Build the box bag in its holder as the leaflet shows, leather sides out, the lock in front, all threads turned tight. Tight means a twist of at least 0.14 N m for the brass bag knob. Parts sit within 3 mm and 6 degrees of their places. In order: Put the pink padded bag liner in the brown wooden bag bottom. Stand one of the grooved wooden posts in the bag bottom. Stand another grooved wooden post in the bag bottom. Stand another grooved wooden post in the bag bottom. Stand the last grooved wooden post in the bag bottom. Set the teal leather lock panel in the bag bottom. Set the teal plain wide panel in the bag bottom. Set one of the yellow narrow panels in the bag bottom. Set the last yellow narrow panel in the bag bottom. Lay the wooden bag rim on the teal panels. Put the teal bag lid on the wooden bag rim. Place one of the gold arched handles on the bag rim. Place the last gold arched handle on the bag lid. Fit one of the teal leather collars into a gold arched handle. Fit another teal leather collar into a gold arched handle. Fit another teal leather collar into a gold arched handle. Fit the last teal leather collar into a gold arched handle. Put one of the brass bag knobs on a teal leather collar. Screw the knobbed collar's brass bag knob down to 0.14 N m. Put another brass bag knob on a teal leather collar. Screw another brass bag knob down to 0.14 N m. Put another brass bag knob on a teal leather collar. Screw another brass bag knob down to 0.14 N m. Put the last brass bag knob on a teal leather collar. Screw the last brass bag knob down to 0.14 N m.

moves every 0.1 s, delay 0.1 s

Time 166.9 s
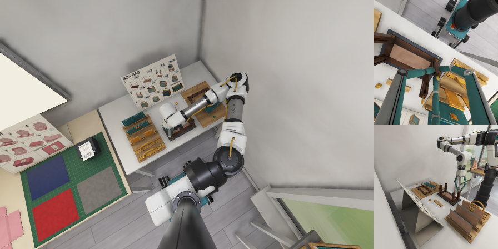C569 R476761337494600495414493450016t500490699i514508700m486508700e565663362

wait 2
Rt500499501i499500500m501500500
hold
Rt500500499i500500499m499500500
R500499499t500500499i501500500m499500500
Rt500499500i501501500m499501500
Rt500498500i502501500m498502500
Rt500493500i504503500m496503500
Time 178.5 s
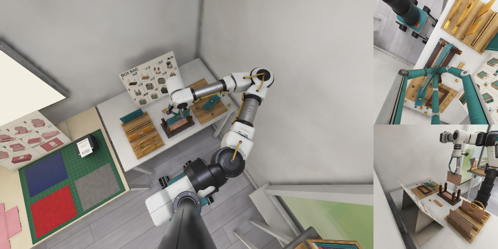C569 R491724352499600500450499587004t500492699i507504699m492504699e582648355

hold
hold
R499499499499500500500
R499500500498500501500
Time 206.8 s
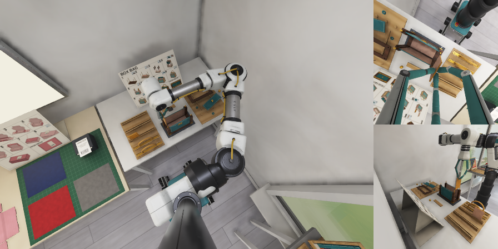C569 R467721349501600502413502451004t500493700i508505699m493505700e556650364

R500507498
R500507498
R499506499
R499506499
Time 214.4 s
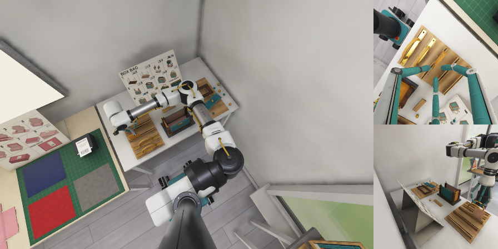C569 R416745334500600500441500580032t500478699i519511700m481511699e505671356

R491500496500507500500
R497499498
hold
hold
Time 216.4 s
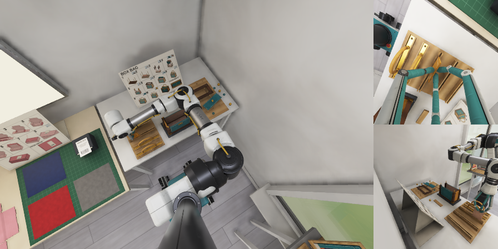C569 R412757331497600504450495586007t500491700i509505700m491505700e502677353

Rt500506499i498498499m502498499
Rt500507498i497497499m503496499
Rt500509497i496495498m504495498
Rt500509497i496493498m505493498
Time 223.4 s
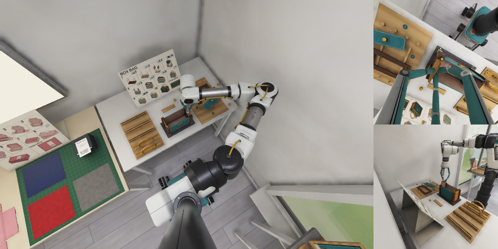C569 R506745370501600501412501452004t500492700i508504699m493504700e593664348

R499523499
R500514499
hold
R500501498
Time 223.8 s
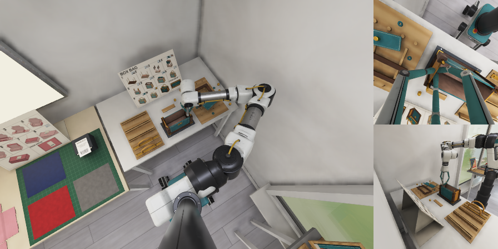C569 R506754371501600501412501452004t500492700i508504699m493504700e593666348

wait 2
Rt500501500i499500500m500499500
Rt500501500i500500501m500500501
Rt500499500i501500500m499500500
Rt500499499i502500499m499500499
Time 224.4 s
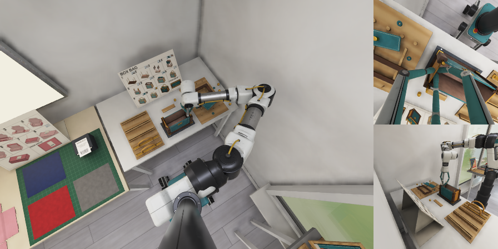C569 R506755371501600501412501452006t500491700i508506700m492506700e593666348

Rt500498499m498501499
Rt500498500i503501500m497501500
Rt500495500i505502500m495502500
Ri503502500m497501500
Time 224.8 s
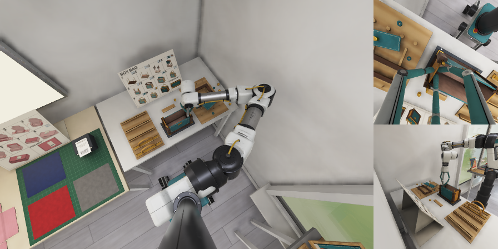C569 R506755371501600501412501452012t500488700i511506699m489506700e593666348

Rt500498500i501501500
hold
R499498498
R498496498
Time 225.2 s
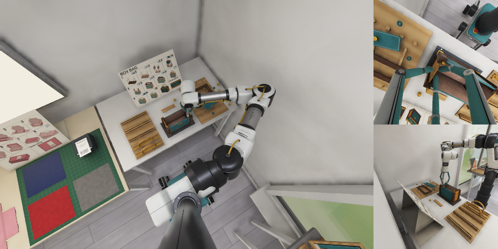C569 R506755371501600501412501452017t500485700i513507699m487507700e593666348

R498492498
R498485498
R498483498
hold
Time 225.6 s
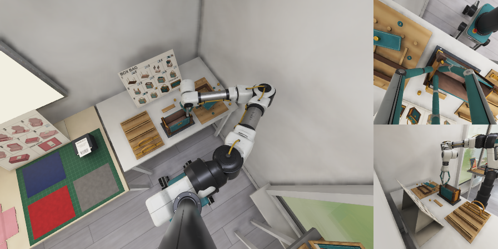C569 R505752370501600501412501452017t500485700i513507699m487507700e593666348

hold
hold
hold
R500486499500503500500t500498500i502501500m498501500
R500474500500506500500t500492500i507504500m493504500
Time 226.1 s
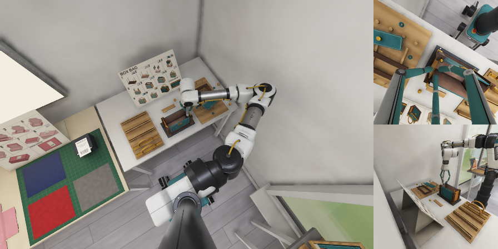C569 R505750370501600501412501452017t500485700i513507699m487507700e593665348

R502468505500513500500t500487500i511507500m489507500
R504471510500518500500t500484500i514508500m486508500
R508477520500522500500t500484500i515508500m485508500
R511482528500524500500t500484500i515508500m485508500
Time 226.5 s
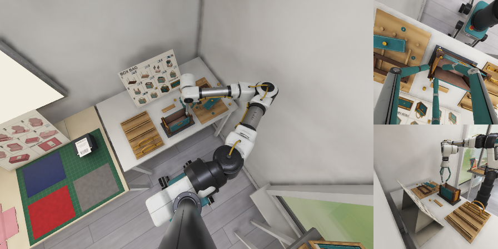C569 R506742372500600501407501462045t500471700i524514699m475514700e594662348

R514488535499524500500t500484500i515508500m485508500
R514494538500524500500t500484500i515509500m486509500
R515499539500524500500t500484500i514509500m486509500e500496500
R515502539501525500500t500484500i514509500m486509500
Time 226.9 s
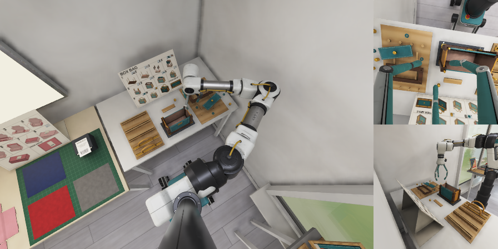C569 R510737383500600500401500489090t500448700i544525700m456525700e594661348

R515505539501525500500t500484500i514508500m485508500
R514509537500525500500t500484500i515508500m485508500
R514515535500524500500t500484499i515508499m485508499
R513519533501524500500
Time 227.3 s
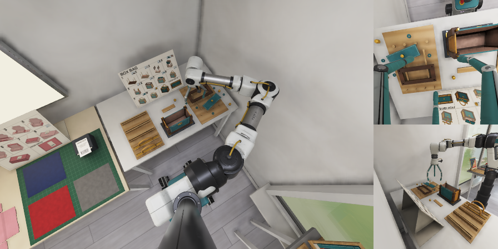C569 R515740396500600500402500518135t500426700i564537700m436537700e593661349

R512523531501524500500i504503500
R511525530501524500500m499501500
R511526530501524500500
R511526530501525500500
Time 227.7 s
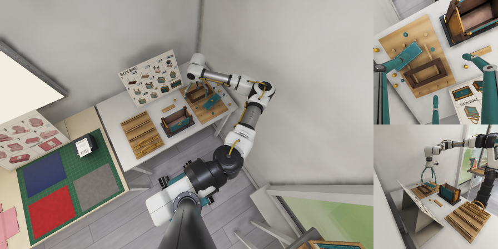C569 R519747407500600499410501544156t500416699i573543699m427542699e590664350

R512526530501525500500
R512526530501525500500
R512526530501524500500
R511526529501523500500e480510508
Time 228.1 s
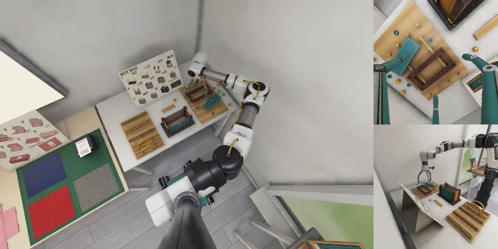C569 R523757418500600499427501568156t500416699i573543700m427542699e586668352

R510523526501521500500e481509508
R508519521501518499500
R505511513501512499500
hold
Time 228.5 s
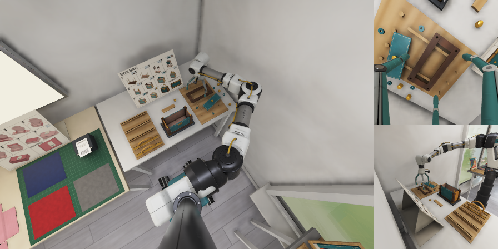C569 R527765427500600499446501584156t500416699i573543700m427542699e580671354

R501500500
hold
hold
hold
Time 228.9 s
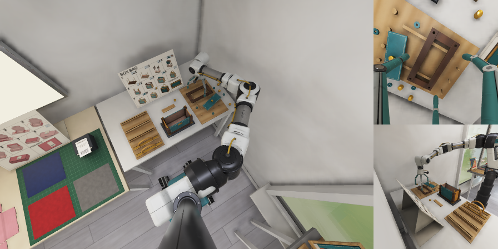C569 R527766429501600500451501587156t500416699i573543700m427542699e578671355

R499507499
R499517499500499501500
R499525499
R499527500
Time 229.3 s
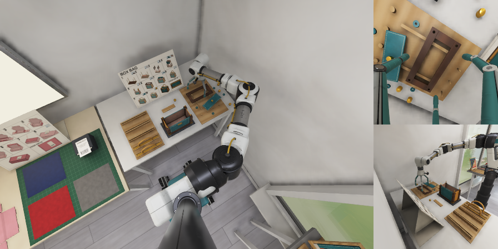C569 R527770429500600500450501587156t500416699i573543700m427542699e578672355

R499523499
R499518498
R500510498
hold
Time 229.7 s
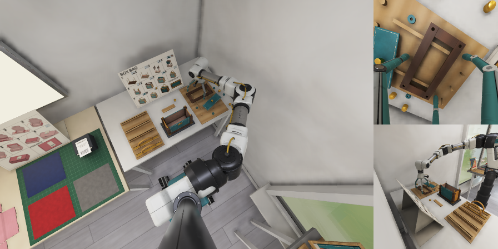C569 R527778429500600499450500587156t500416699i573543700m427542699e575676355

hold
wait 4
R500497499
hold
hold
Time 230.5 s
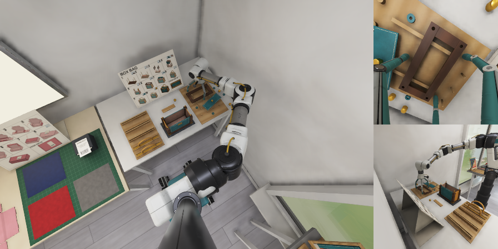C569 R527779429500600500450500586156t500416699i573543700m427542699e575677355

hold
Rt500507501i495497501m506497501
Ri494496501m507496501
Rt500506501i495496501m506496501
Rt500505500i496497500m505497500
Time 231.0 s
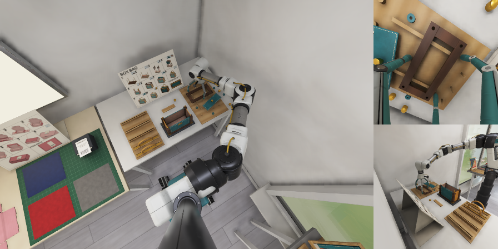C569 R527778429500600500450500587143t500422700i568539700m433539700e575677355

Ri496498500m504497500
Rt500504500i496498500m504498500
Rt500504500i497498500m504498500
Ri497498500m505497500
Rt500503499m505496500
Ri497497499m504495500
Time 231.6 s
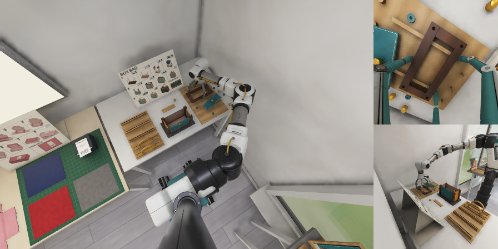C569 R527778429500600500450500586132t500427700i563537700m439536700e575677355

Rt500505500m504494500
Rt500509501i498496500m504493500
R499498498t500512501i496494500m505492500
hold
R499492498
R499482498t500507501i495496500m502498500
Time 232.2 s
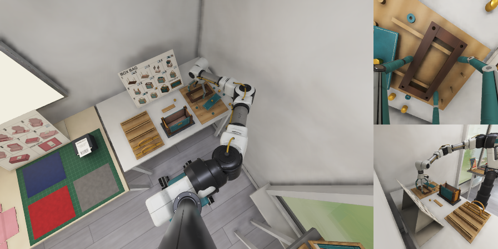C569 R527778429500600500450500587129t500427699i561536699m441535699e575677355

R498468496t500509502i493494501m503497501
R494455491i492492501m504496501e512481499
R489448483t500511501i493490501m505493501
R482445474i494489501m506491501
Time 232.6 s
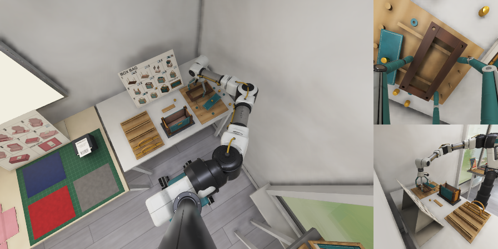C569 R527771428500600500450500587127t500427700i558536699m441536700e578673354

R478446468t500512501i495488501m506490501
R475447465
R474449464
R473452463
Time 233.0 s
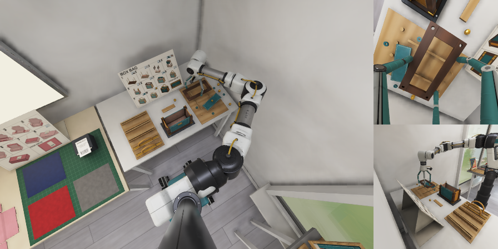C569 R520753419500600500450499586126t500426699i559534700m442535700e584666353

R471461459e503488500
R467475454e500492501
R463488449e497497502
R461495446e493501503
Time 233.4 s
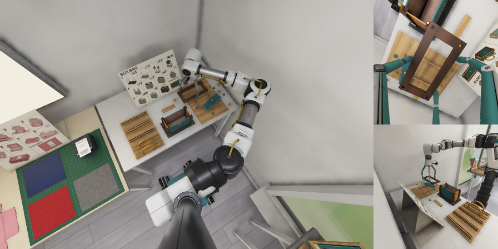C569 R511740407500600501450499587126t500426699i559534700m442535700e586662353

R461499446
R461501446
R463504448
R466504453500501500500
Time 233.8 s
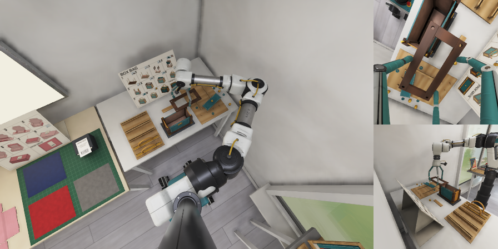C569 R498740390500600500450500587126t500426699i559534700m442535700e582664354

R472503460
R478502468
R485501478
R492500488
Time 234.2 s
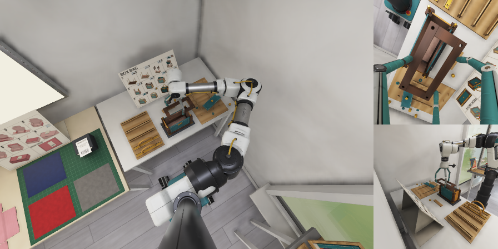C569 R488741376500600501451499587126t500426699i559534700m442535700e577667356

R496499494
hold
hold
hold
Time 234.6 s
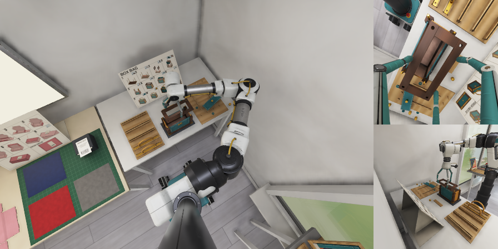C569 R486742373500600500451500587126t500426699i559534700m442535700e576667357

R499499492e502497500
R498499485
R496499478
R496499477
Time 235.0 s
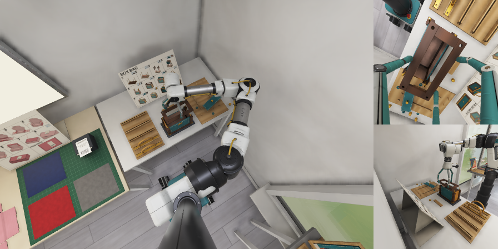C569 R485741370500600500451500587126t500426699i559534700m442535700e576666357

R497503481
R498506487
hold
R499503496
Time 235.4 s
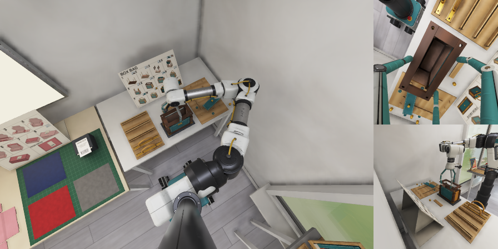C569 R485743365500600500451499587126t500426699i559534700m442535700e576667357

R499500498
hold
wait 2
R500499499501500501500
R500500499
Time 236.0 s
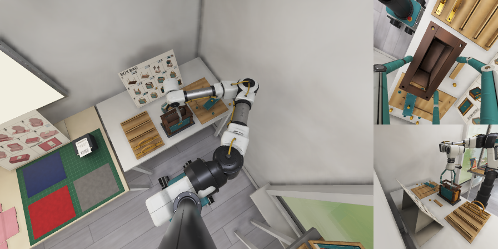C569 R484743365500600500451500587126t500426699i559534700m442535700e576668357

R501502498
R500502498
R500502498
R499502498
